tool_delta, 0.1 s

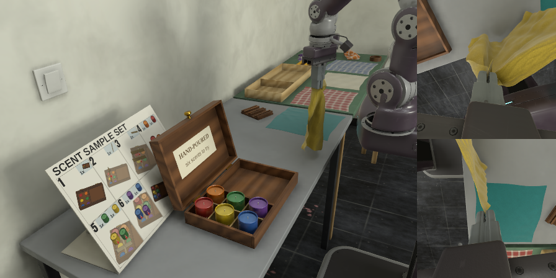R 397 360 1247, -3 100 -6, -93 0 36, 1. L 325 356 1058, 1 100 2, 88 -2 48, 2. Base. Camera 650, -3 45 89, 100 6 0

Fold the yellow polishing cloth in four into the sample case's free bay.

R500498500500500500499 L500499501500500493501 B500500500
